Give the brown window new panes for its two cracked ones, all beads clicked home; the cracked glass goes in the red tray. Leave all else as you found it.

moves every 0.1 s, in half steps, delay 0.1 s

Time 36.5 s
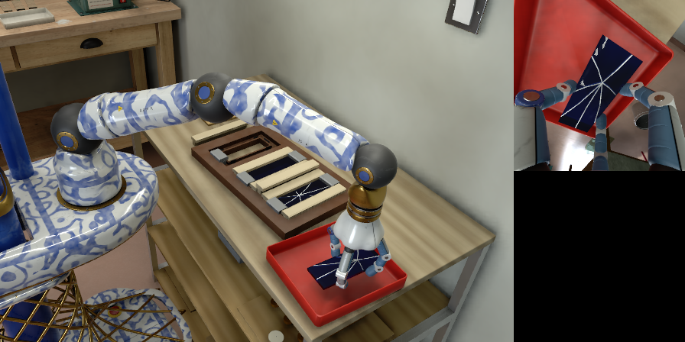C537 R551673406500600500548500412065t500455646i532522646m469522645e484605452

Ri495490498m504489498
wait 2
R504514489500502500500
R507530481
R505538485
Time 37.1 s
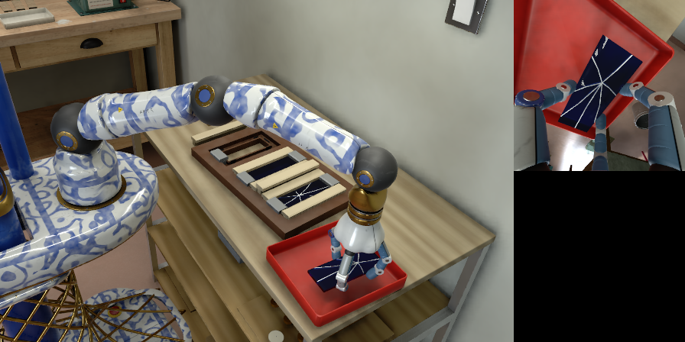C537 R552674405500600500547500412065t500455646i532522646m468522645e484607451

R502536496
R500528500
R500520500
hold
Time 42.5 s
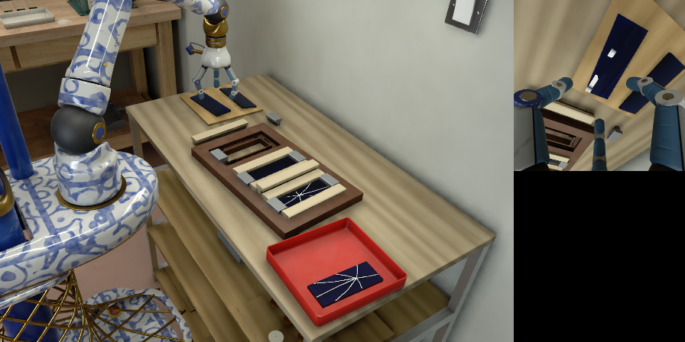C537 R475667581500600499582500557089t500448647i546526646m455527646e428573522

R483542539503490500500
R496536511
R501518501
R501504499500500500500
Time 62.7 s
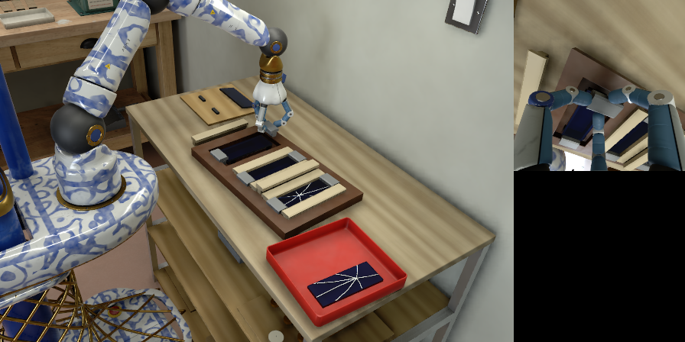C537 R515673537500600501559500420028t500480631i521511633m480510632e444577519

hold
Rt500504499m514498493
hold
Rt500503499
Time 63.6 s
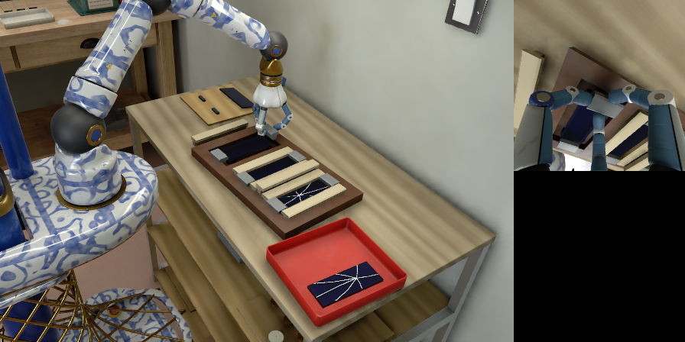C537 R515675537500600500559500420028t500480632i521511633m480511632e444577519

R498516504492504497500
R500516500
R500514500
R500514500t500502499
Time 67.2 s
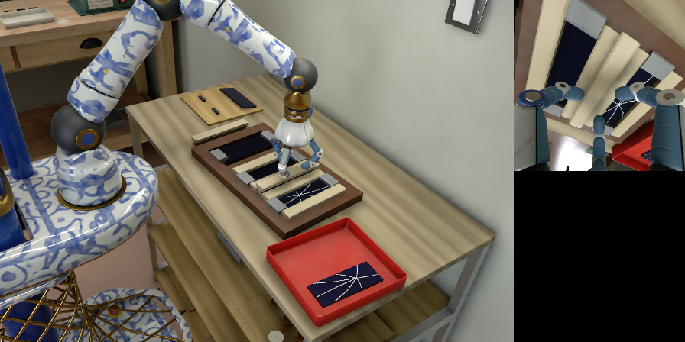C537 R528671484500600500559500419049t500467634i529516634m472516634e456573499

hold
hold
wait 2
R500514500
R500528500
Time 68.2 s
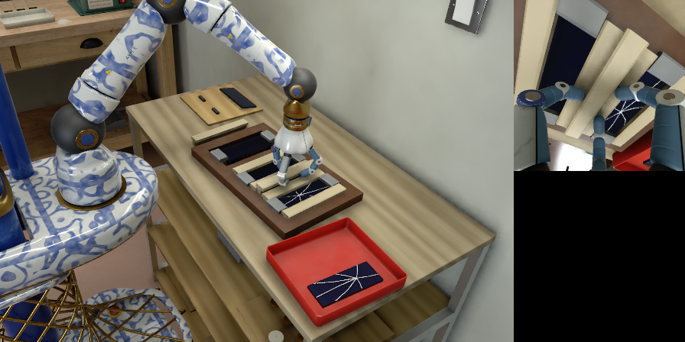C537 R528677484500600500559500419049t500467634i529516634m472516634e458575500

hold
hold
Rt500505499i495497499m505498499
Rt500511499i490495499m510495499
Rt500511499i490495499
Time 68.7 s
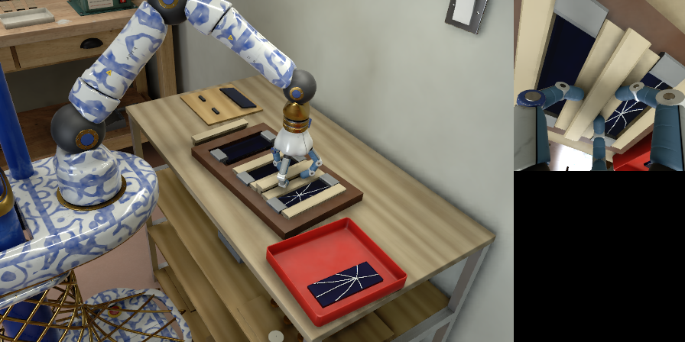C537 R528677484500600500559500419048t500469634i528516634m472516633e458575500

Rt500502499i499500499m505497499
Rt500502499i499498499
Rt500505497i496496497m503496497
Rt500508496i493495496m506495496
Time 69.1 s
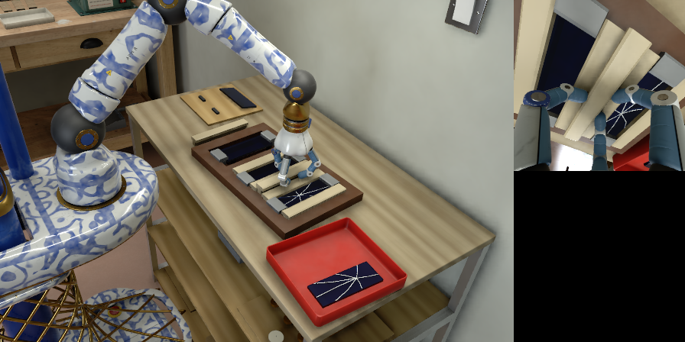C537 R528677484500600500559500419036t500473634i523514633m479514633e458575500

Rt500509496i492494496m507494496
hold
Ri495494497
R500494500e498500504
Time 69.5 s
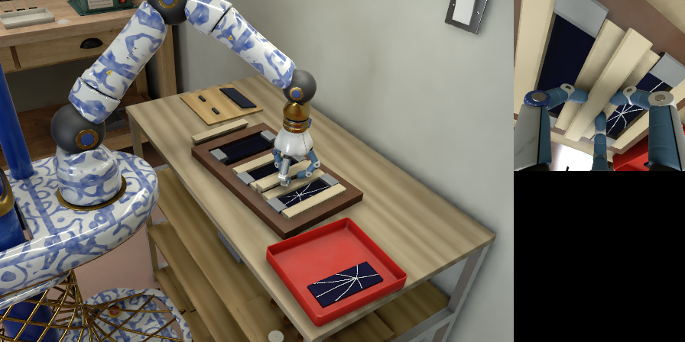C537 R528677484500600500559500419032t500474633i519513632m481513632e458575500

R500484500e496498504
R500470500e489490499
R500454500500498500500e483484496
R485450519i497494498m504494497
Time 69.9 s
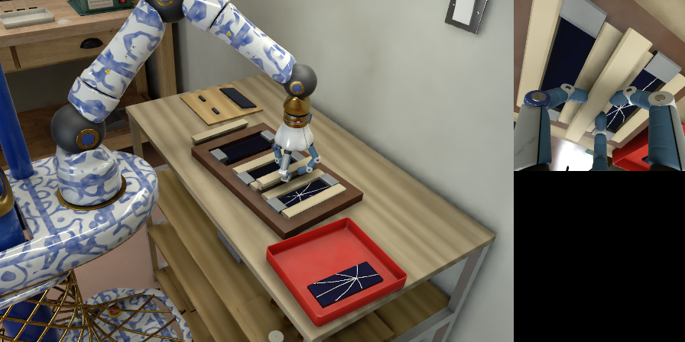C537 R528673484500600500559500419032t500474634i519513632m481513632e457574500

R461458553
R441472579
R430488593
R429504595
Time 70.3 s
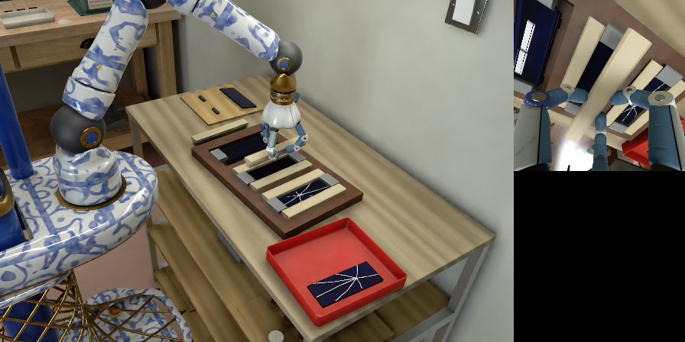C537 R518665497501600500559500419032t500474634i520513632m481513632e447568502

R434518588t500509495m503493497
R452530564
R478542530
R495536507
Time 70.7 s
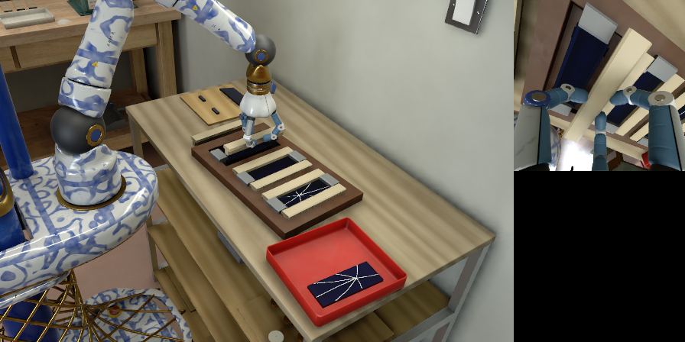C537 R506670513500600500559500419032t500474634i519513632m481513632e437565506

R500516500
hold
hold
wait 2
Ri498493498m502493498
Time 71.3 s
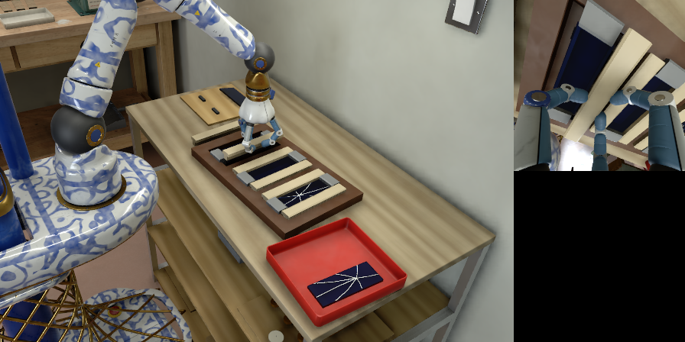C537 R506674514500600500559500419032t500474634i520513632m481513632e438567508

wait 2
R497506497501500507500
R495510497502500514500
R497512497501500513500
R499512499501500507500
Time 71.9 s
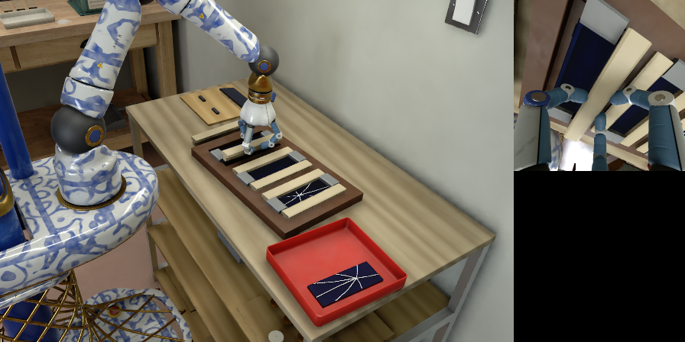C537 R505675513495600501559504420032t500474634i520513632m481513632e441568508

R501512501
R505508503
R505506503
R504506504501502499500
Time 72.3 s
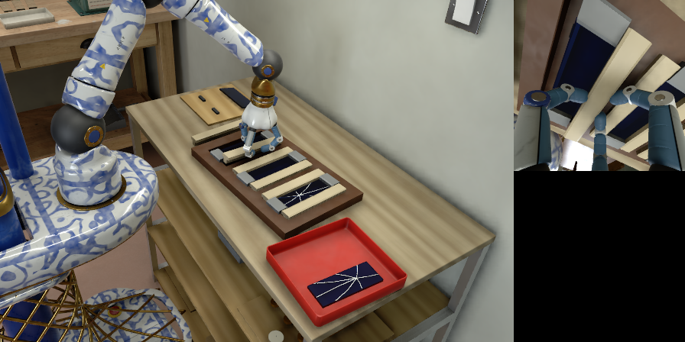C537 R506678514492600501559506420032t500474634i520513632m481513632e443570509

R503506503503502495500
R500508500505500493500
R499512499505500493500
R497512500503500495500
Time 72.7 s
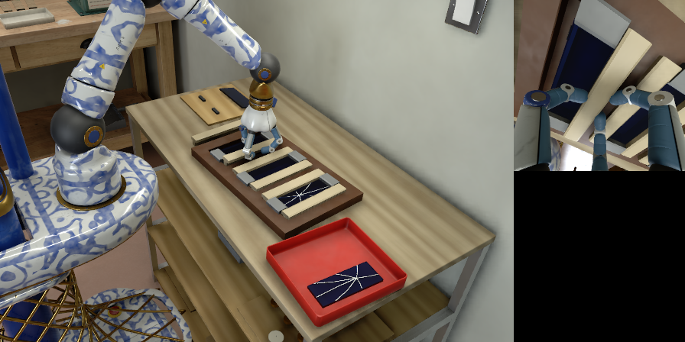C537 R506680514495600504559506419032t500474634i519512632m480513632e443570509

R497508500
R497504500501500499500
hold
hold
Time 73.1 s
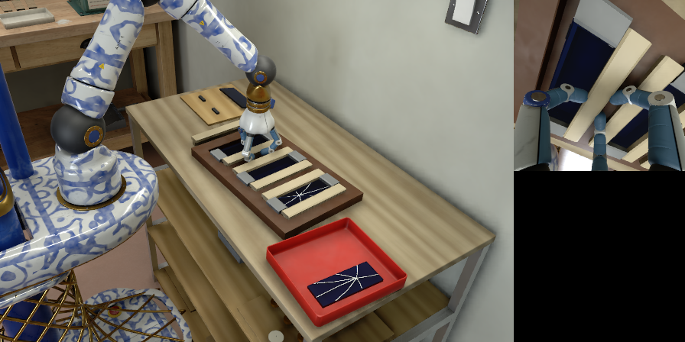C537 R506681514498600505559505419032t500474634i520512632m481513632e442569508

Rt500507496i498496499m502496499
Rt500503499i500498500m501498500
Rt500499500i501500500m499500500
Rt500499500i501501500m499501500
Rt500498500i502501500m498501500
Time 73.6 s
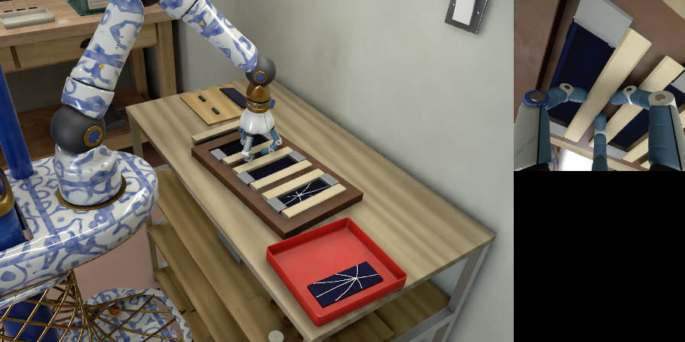C537 R506681514498600505559505419033t500473634i520513632m481513632e442569508

Rt500498499i503501500m497501500
Rt500495500i507503501m493503501
Ri510504502m490504502
Ri511505503m488504503
Ri509504503m489504503
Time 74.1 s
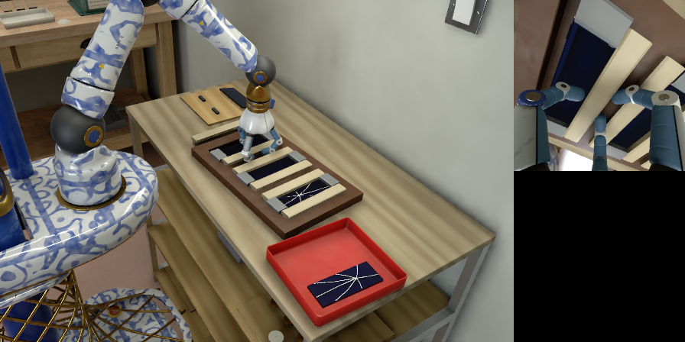C537 R505681514498600505559505419042t500468634i524515632m477515632e442569508

R501500499i507504502
R501488499m494503502
R497476503
R481466524i498499500m502499500
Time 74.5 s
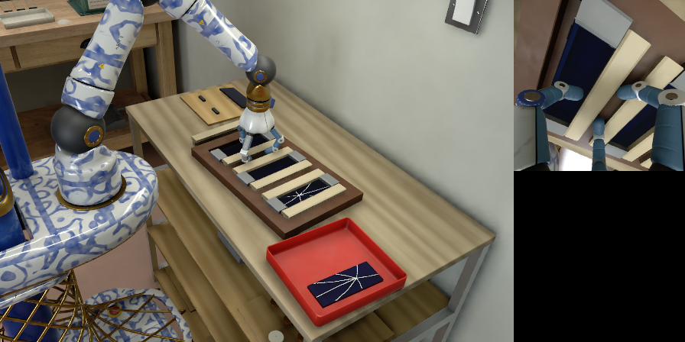C537 R505680514498600505559505420054t500467634i531518634m468517634e442568507

R463464549497500500500i496498499m505498499
R443476574496500498500i496498499
R428490593496500498500e440494526
R424500599495500497500
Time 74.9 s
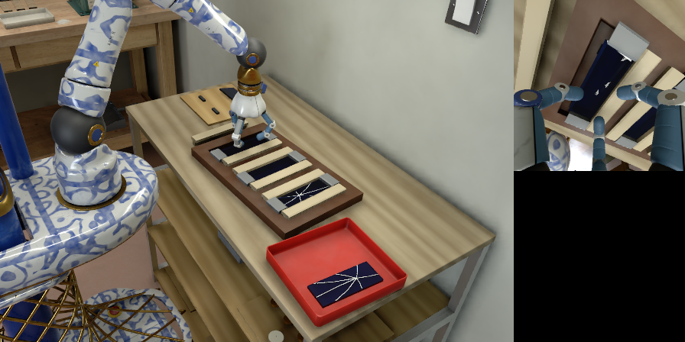C537 R498673524498600504559504419052t500467634i530517634m470517634e433565508

R431508591496500498500m501500500
R449520566497500500500
R468526542
R483518520500500500500t500501500
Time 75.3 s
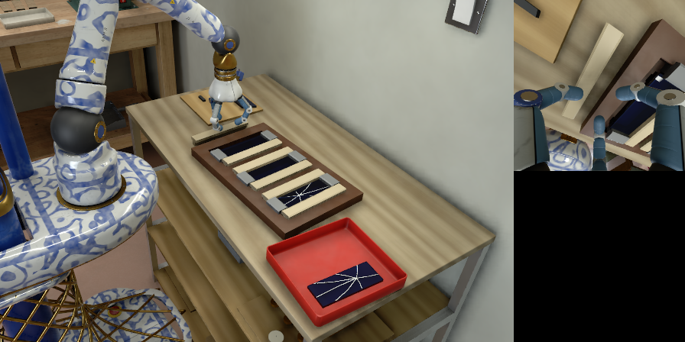C537 R484675543500600500559500419051t500466634i529517634m471517634e423566515

hold
hold
hold
hold
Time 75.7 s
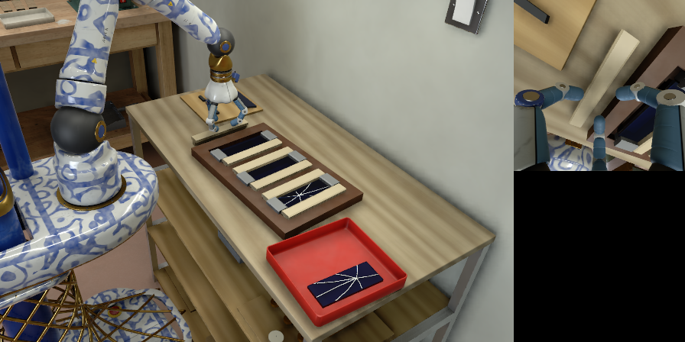C537 R482677546500600500559500419051t500467634i529517634m471517634e423567516

hold
hold
R501514501500498500500
R500530503
R500532503
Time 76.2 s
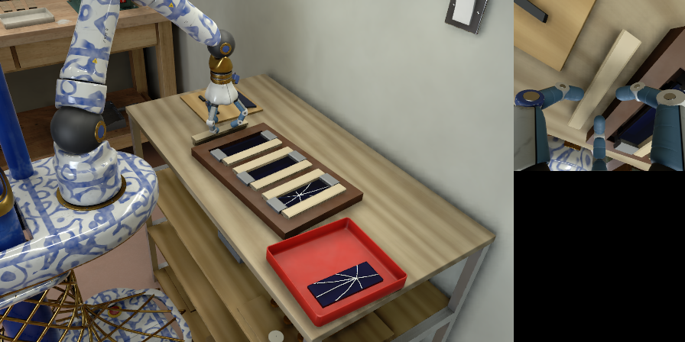C537 R482680546500600500560500420050t500467634i529517634m471517634e423568517

R500524500
R499512499
hold
hold
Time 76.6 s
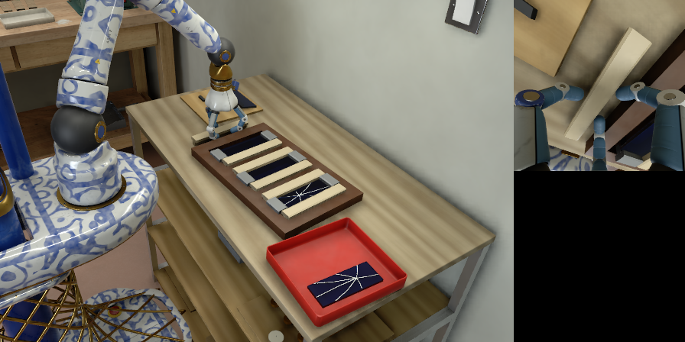C537 R482684546500600500560500420050t500467634i529517634m471517634e425570519

hold
Rt500505499i494497499m505497499
Rt500510499i489494499m510494499
Rt500510499i490494499
Rt500501500i495497499m505497499
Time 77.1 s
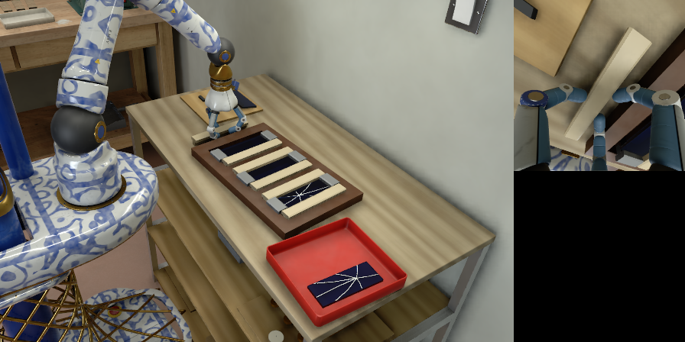C537 R482684546500600500560500420038t500473634i523514633m477514634e425570519

Rt500500499i499498499m502498499
Rt500507497i497497497m504497497
Rt500510496i494496496m506495496
Rt500511495i493495495m507494495
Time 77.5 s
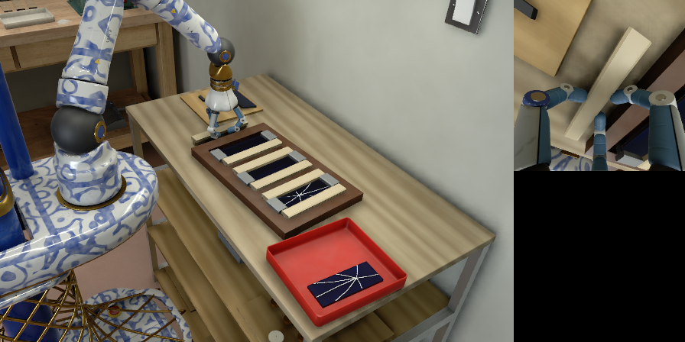C537 R482684546500600500560500420035t500473634i521513633m479513633e425570519

Ri493494496
Rt500509496i495493497m505493496
R500494500
R500486500
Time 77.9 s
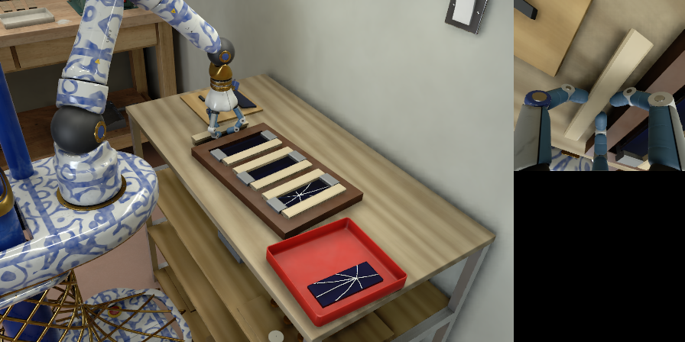C537 R482684546500600500560500420032t500475634i518514632m481514632e425570519

R500472500
R500454500i497492497m503493497
R508444491
R520442474
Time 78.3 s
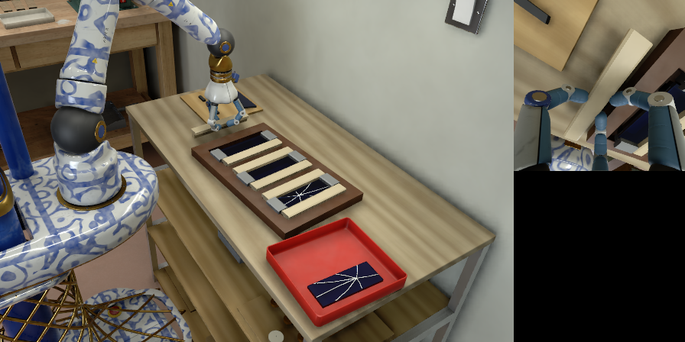C537 R482676546500600500560500420032t500474634i518514632m481514632e423567516

R539458450
R556484427
R553510430
R536528453
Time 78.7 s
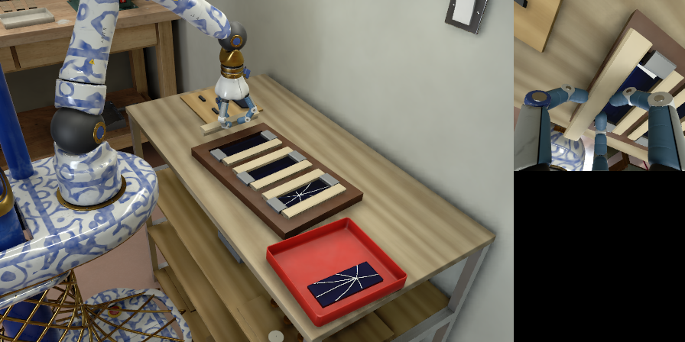C537 R491670533500600500560500420032t500474634i518514632m481514632e425564510

R517526477t500509495i498492497m502493498
R506512492
hold
R499500501
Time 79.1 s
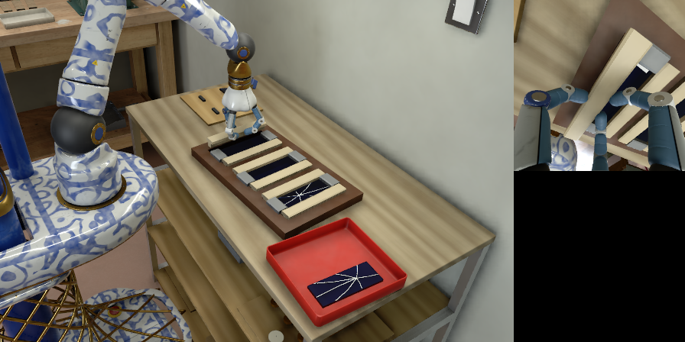C537 R494674529500600500560500420032t500474633i518514632m481514632e430565510

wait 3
Ri499492498m501492498
hold
hold
R497504500496500504500
R494510500492500509500
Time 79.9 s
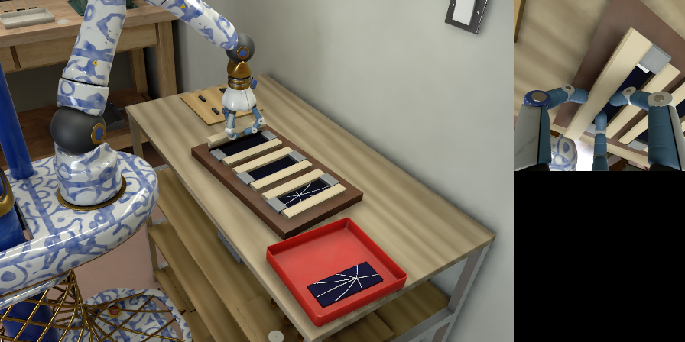C537 R494674529500600500560500420032t500474633i518513632m481513632e430565511

R497512503494500508500
R500512500496500504500
R504508502499500501500
R505506503
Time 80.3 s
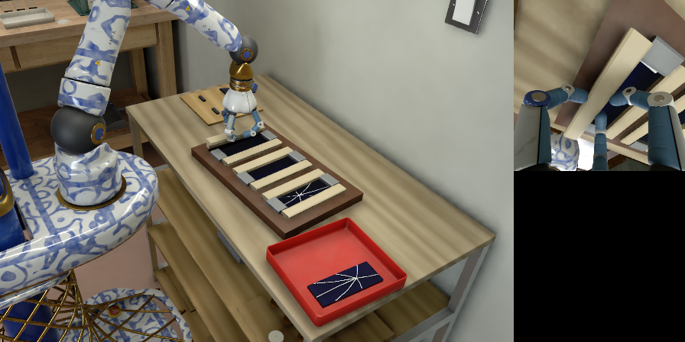C537 R493677529495600495560499420032t500474633i518513632m481513633e432568514

R504506504501500499500
R504506504503500497500
R503506503504500496500
R501508501505500493500
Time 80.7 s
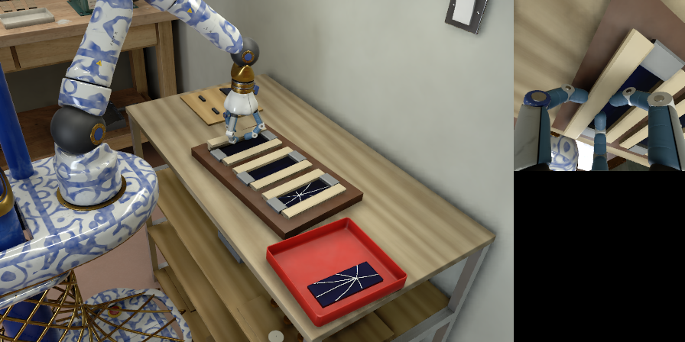C537 R494678529496600496559499420032t500474633i518514632m481513633e433569515

R497512500505498493500
R496516498503498495500
hold
hold
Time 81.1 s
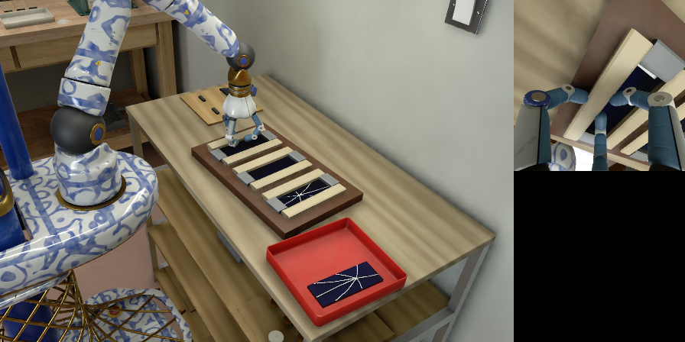C537 R494680529500600499560499420032t500475633i518514632m481513633e432568514

R500500500
hold
R499500501t500507497i498496498m502496498
Rt500502499i500498499m500498499
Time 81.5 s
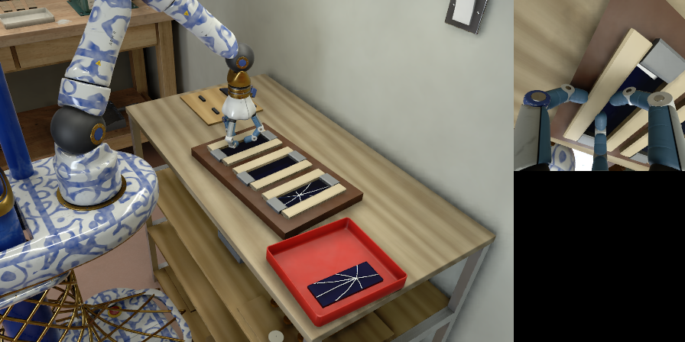C537 R494681529500600499560499420032t500474633i518514632m481513633e432568514

Rt500499500i501500500m499500500
Rt500498500i501500500m499500500
Ri502501500m498501500
Rt500498499i503501500m497501500
Rt500494500i507503500m493503500
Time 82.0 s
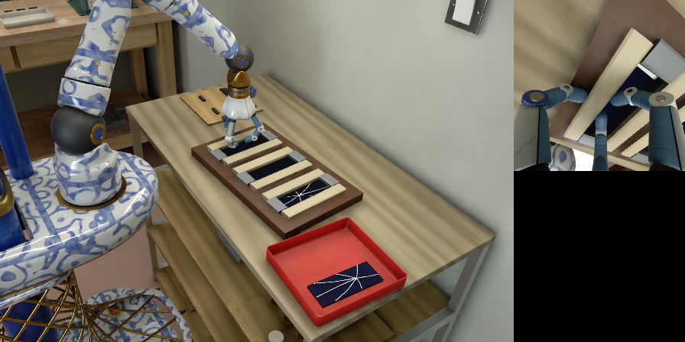C537 R494681529500600499560499420035t500472633i519515632m480515632e432568514

Rt500494502i510503502m490503502
Rt500497501i508501501m493501501
Ri504500501m497500501
hold
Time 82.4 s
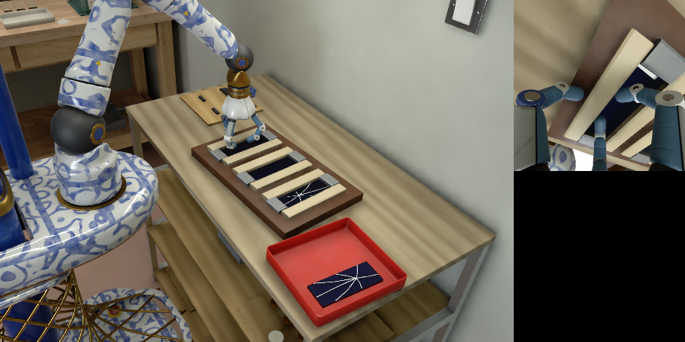C537 R494681529500600499560499420050t500467634i528517633m472517634e432568514

R500492500
R500484500i500499500
R500480500
R501482499
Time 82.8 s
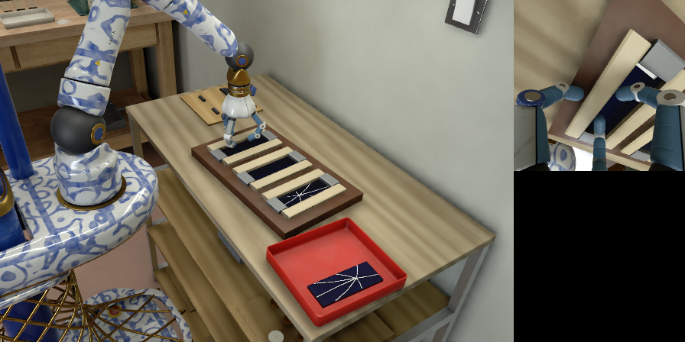C537 R494679529500600499560499420050t500467634i529517634m471517634e431567513

R501490499
hold
hold
R510492502t500502499i497499499m502498499
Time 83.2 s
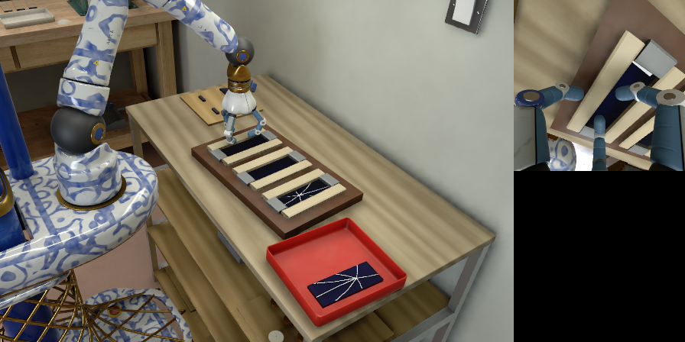C537 R494677529500600499560499420050t500467634i529516634m471517634e431566512

R519484507t500505499i495497499m504497499
R526488509t500504499
R531494508i495498500m504498500
R532498509i495498500m505497500
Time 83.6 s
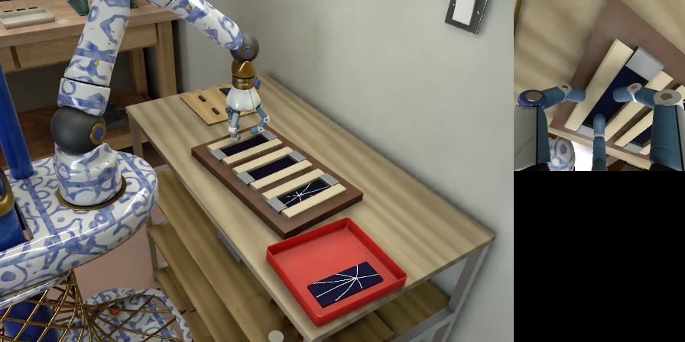C537 R498674530500600499560499420042t500471633i525514633m474515633e432567513

R532500509i495498500m505497500
R532500509503500500500t500506500i495497500m505497500
R532500509i496497500m505497500
R532500509i496497500m505497500
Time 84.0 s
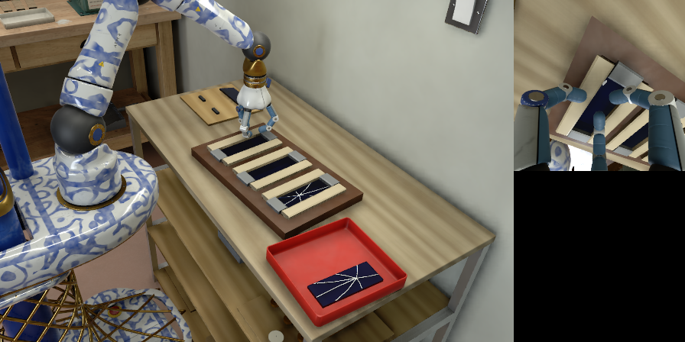C537 R505674532500600499560500420033t500473633i520512633m480512633e437571515

R529500509t500503500i495497500m505497500
R529502509t500504500i495497500m505497500
R529506509t500504500i495497500m505497500e518522514
R525510507t500504500i495497500m505497500e516520515
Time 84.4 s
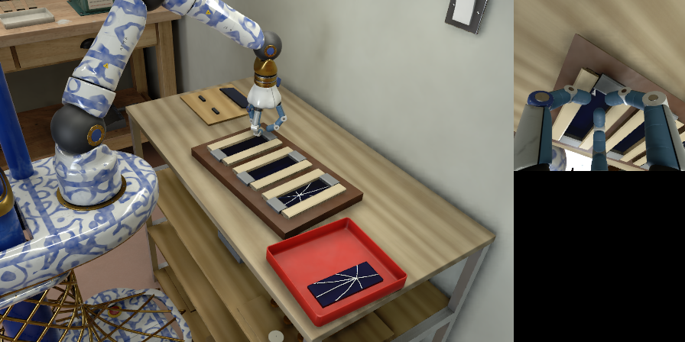C537 R512674534500600500560500420020t500479633i515508633m486508633e442575517

R518514505t500505500i496497500m504498500
R510510502t500505500
R503502500t500505500
Rt500505500
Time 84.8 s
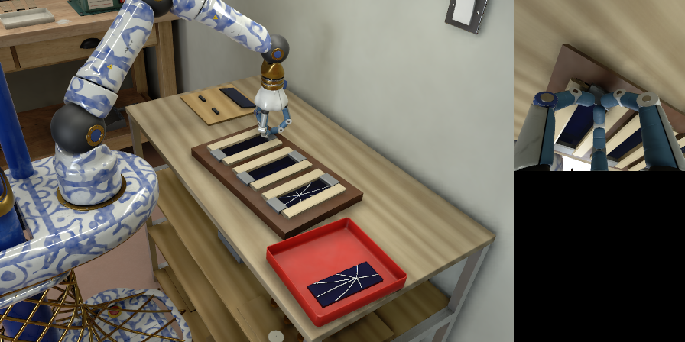C537 R516677535500600500560500420009t500485633i510505633m490506633e445578520

Rt500502499i496499498m504498498
R500502500t500502500i499500500m501500500
R500510500
R500518500
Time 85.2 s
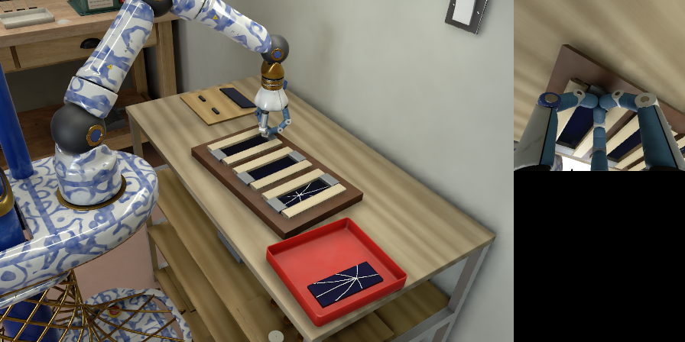C537 R516677535500600500560500420003t500489632i508504632m493505632e445578520

R500524500m499500500
R500528500i501501500
R500528500t500500501i501501501
R500522500t500499501m500500501
